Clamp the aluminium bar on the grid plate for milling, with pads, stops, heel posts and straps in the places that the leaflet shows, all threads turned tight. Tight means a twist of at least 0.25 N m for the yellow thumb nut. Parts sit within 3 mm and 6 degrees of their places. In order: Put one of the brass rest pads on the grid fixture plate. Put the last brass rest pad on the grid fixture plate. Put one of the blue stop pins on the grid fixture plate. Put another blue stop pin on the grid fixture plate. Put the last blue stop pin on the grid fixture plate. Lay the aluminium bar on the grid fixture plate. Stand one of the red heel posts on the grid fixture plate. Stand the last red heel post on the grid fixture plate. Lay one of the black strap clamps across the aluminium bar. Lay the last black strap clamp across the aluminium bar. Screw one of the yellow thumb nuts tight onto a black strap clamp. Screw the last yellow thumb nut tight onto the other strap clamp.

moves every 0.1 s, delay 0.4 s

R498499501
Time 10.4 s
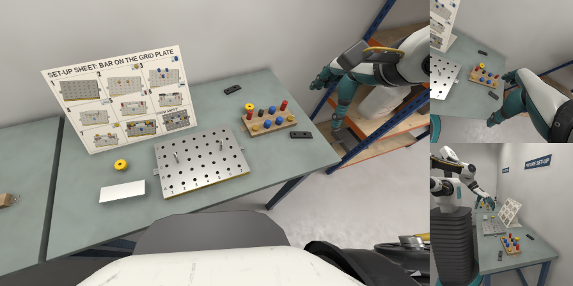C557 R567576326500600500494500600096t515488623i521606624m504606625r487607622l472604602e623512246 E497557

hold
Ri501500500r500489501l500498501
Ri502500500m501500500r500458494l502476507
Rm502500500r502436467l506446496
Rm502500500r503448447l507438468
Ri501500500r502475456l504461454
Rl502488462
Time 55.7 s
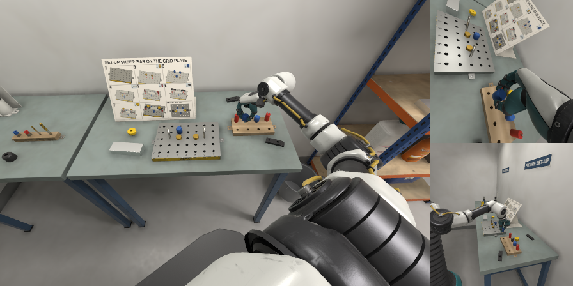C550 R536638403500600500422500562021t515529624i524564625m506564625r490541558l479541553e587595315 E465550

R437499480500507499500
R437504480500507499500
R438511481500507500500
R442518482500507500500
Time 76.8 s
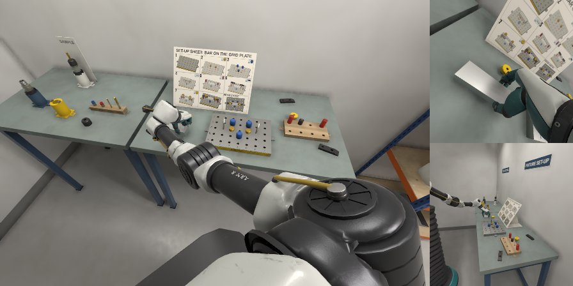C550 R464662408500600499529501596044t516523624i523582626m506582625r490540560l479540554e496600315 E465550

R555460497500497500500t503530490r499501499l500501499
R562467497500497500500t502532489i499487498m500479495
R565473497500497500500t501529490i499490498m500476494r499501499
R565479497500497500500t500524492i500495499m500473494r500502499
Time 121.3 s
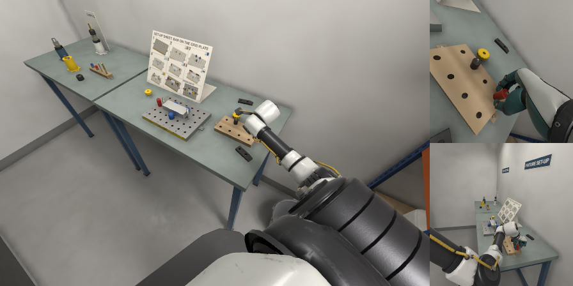C550 R553661405500600500518500598018t515529624i524562625m506561626r490540566l479539559e576614304 E465550

Rt501516496i499495498m500492498
Rr500500497l501500497
R499491499i499494498m499492497r500500497l501501497
R497479500r500500497
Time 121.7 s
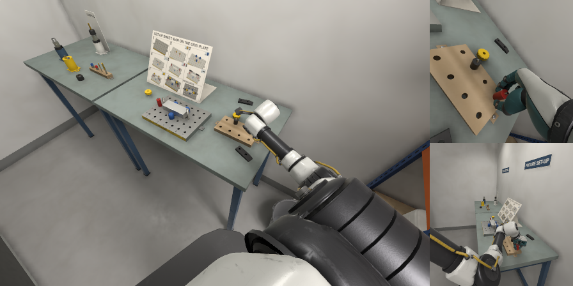C550 R553661406500600500518500598017t515528624i524560626m506560625r490540566l479539559e576614304 E465550

R486471503500497500500t501513496r500500497l500500498
R467473506500494499500r500500497l500500498
R450481509500492500500
R441487511500491500500t501514496r500501497l500501498
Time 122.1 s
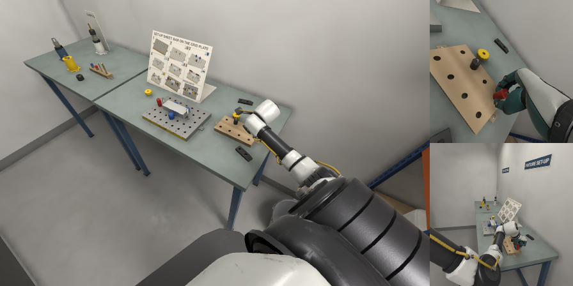C550 R553659405500600500518500598014t516531624i524560625m506559626r490540562l479540556e576614304 E465550

R440491512500491500500t501516495i498493498m500491496l500501498
R440494512500491499500t501518494i498492497m500490495r500501498
R441496511500491500500t501513496i499494498m500492496r500501498
R442497511501490500500l500501499
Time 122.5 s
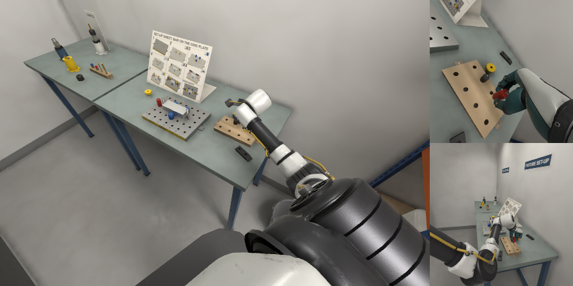C550 R539651408500600500510500600014t516531624i524560625m506559626r490540559l479540553e568615309 E465550

R441497511501490500500m499493497r499501499
R441498511501491500500r499501499
R443500510500491500500t501515495i499493498m500492497
R446502509500492500500t501517494m500491496r500501500
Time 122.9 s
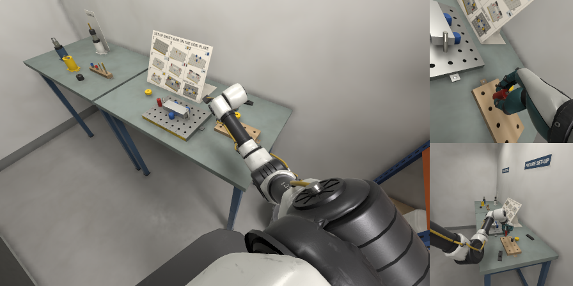C550 R516649413500600499497501600014t516531624i524560625m506559626r490541557l478541552e545618314 E465550

R453502508501493500500t501519493i498491497m500490495
R464503506501495500500t501519494r500501500
R478504503t501518494
R490505500501499501500
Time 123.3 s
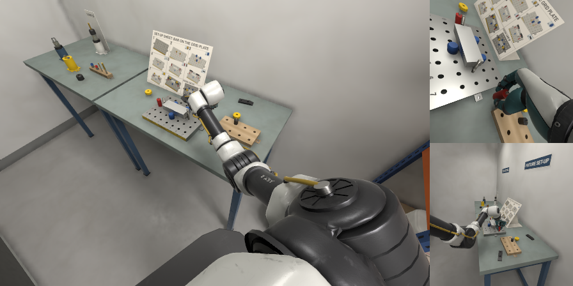C550 R493650418501600499484501599014t516531624i524560625m506559626r490542556l478542551e525613318 E465550

R498504499t501516495i499493497m499491496
R500502498t500513496i499494498m499493497
hold
R500498498m500493497
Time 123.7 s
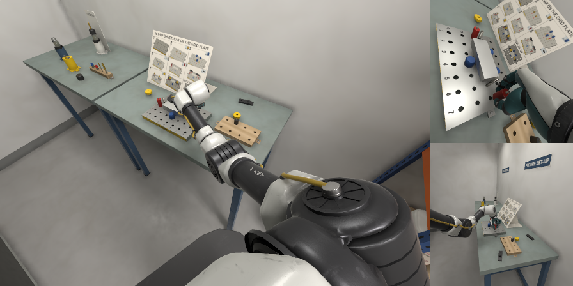C550 R481652420501600500478500598013t516531624i524560625m506559625r490543556l478542551e514605321 E465550

hold
hold
hold
hold
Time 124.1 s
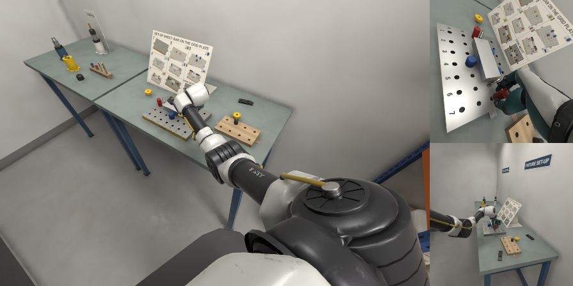C550 R480653420500600500478500598014t515531624i524561625m506559626r490543556l478542551e513605321 E465550

R501498498
hold
hold
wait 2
R500499498
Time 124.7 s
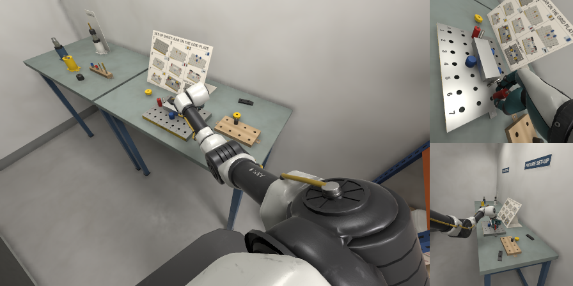C550 R480653420500600500478500598014t515531624i524560625m506559626r490543556l478542551e513605321 E465550

R501501497499500500500
R501503497
R500504498
R499504499
R499503499
R500503499
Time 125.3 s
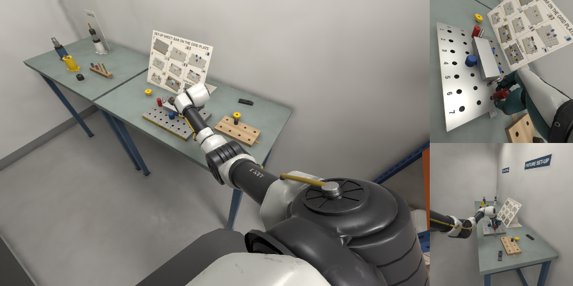C550 R481654420500600500478500598014t515531624i524560625m506559626r490543556l478542551e514606321 E465550

R500503498
R500505498
R500504498
R500504498
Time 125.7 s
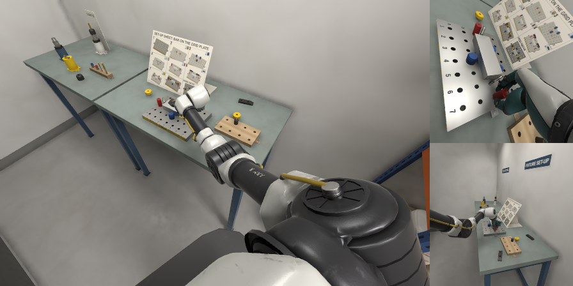C550 R481656420500600499478501598014t515531624i524561625m506559626r490543556l478542551e513605321 E465550

R500503497t501512497
hold
R501500498t501513496i498493498m500492497
Rt501516495i498492497m500491496
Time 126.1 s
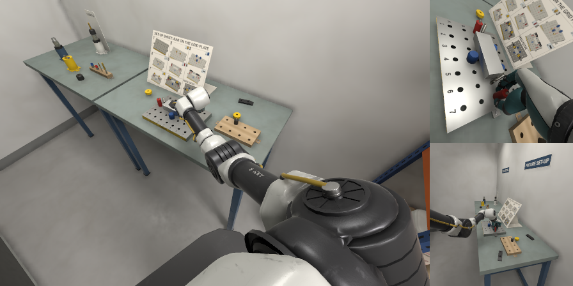C550 R481658420500600499478501598014t515531624i524561625m506559626r490543556l478542551e513605321 E465550

Rt501517494i498491497m499490496
Rt501518494i499490497
Rt500509498i499495499m500495498
R501498498t500499500i499500500m501500500
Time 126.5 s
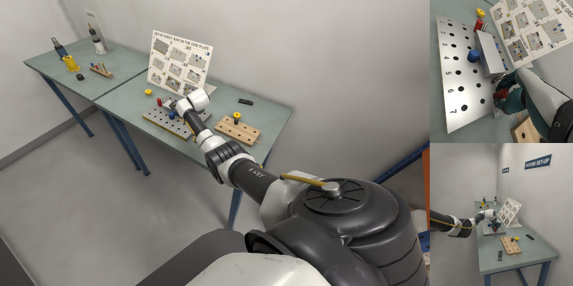C550 R481660420500600500478500598014t516531624i524561625m506559626r490543556l478542551e513605321 E465550

Rt500497500i499502500m501503500
R500498498t500496500i500504500m500504500
R500491498t499490500i500510500m500514500r500499502l500499501
R499478498t499490500i500513499m500515499r500500504l500500503
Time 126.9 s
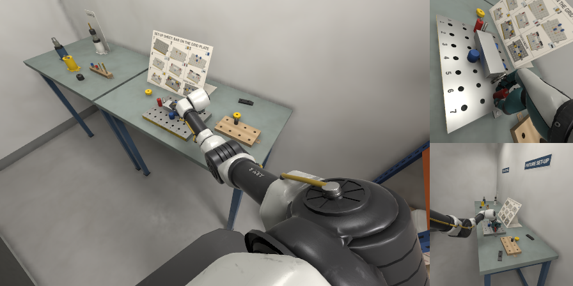C550 R481660420500600500478500598013t516531624i524561625m506559626r490543556l478542551e513605321 E465550

R505466499501495500500t499493500i500510499m500510499r500499505l500499503
R514461500500485500500t500497500i500504500r500497505l501498506
R528467499500475500500r500497504
R539480495500468500500r500498503l500500503
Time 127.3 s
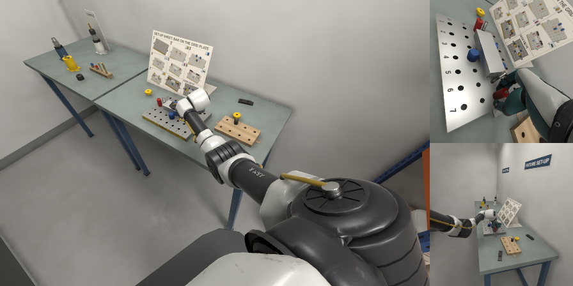C550 R481659420500600499478501598024t516526624i523566625m506565626r490543556l478542551e513605321 E465550

R546492488500465500500r500500502l500500502
R545499481500464500500r500500502
R543502474500463500500
R539503469499463501500r500500502
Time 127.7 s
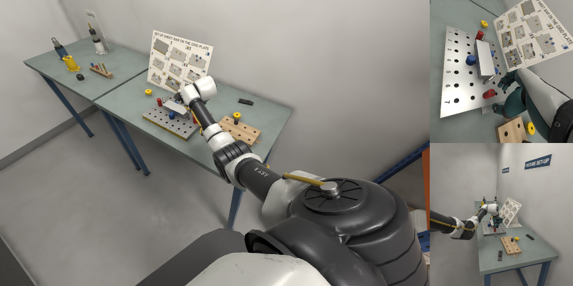C550 R486646420500600500462500592041t515519624i523575625m507575625r490540563l478539557e521607323 E465550

R537504467499464501500l501500501
R536506465499463501500
R535507463499463500500
R534507462499464501500
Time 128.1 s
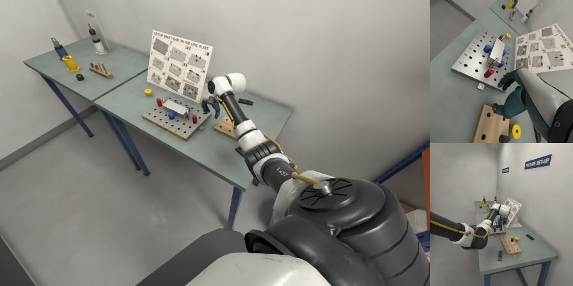C550 R503646414501600501423500564041t515519624i523575625m506575625r490540565l478539559e542609323 E465550

R533507461499464501500
R532508461499464501500
R530509460500464500500
R528509460500465500500
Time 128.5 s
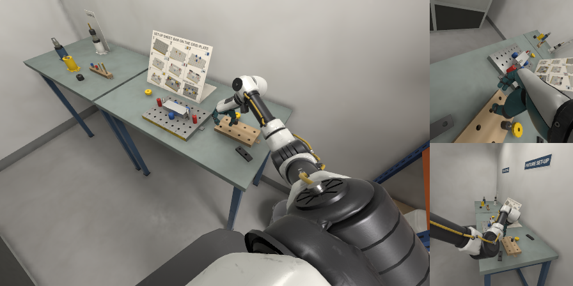C550 R517649401501600501402501519041t515519624i523575625m507575625r490540566l479539560e560606322 E465550

R525510465499469500500
R519510473499477500500
R513510482499486500500
R506508490
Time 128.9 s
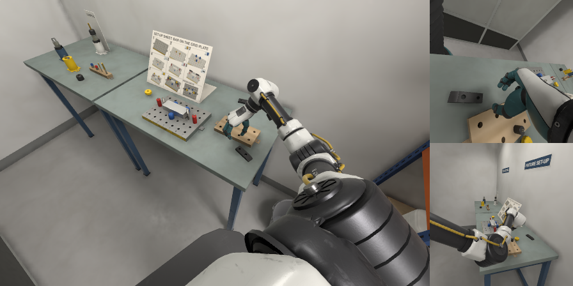C550 R530652386500600501405500470041t515519624i523575625m507575625r490540566l479539560e571604319 E465550

R501506496499498500500
hold
hold
R500498500
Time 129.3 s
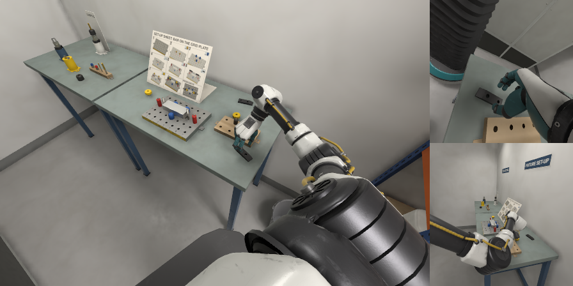C550 R538657375499600501420500440041t515519624i523575625m507575625r490540566l479539560e576604316 E465550

hold
hold
hold
hold
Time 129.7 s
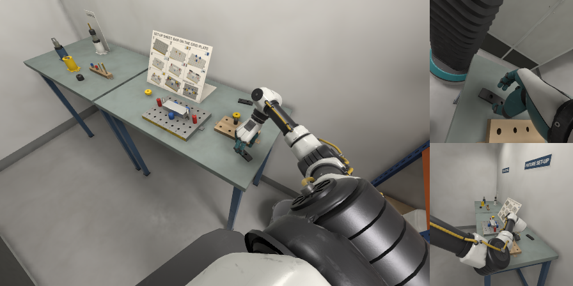C550 R538659374499600500421500439041t515519624i523575625m507575625r490540566l479539560e575605316 E465550

hold
R498499499
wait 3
R499508499500500499500
R499517500
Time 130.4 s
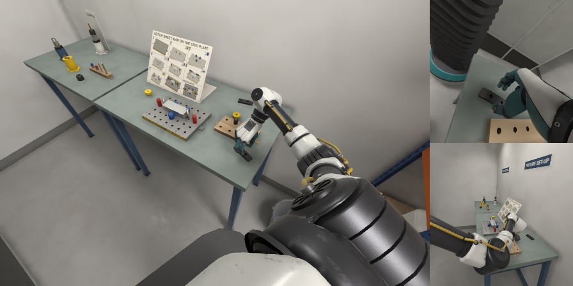C550 R538659375499600500421500439041t515519624i523575625m507575625r490540566l479539560e575605316 E465550

R498521500
R499517500
R499509499
hold
hold
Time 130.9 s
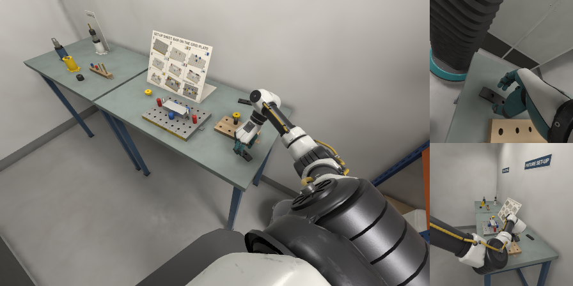C550 R538662375500600500421500439041t515519624i523575625m507575625r490540566l479539560e572606316 E465550

Rt500506500i500494500m500495500
Rt500512500i500488500m500489500
Ri500488500m500489500
R500499499t500510500i500489500m500489500
Rt500503499i500498499m500500499r500501499
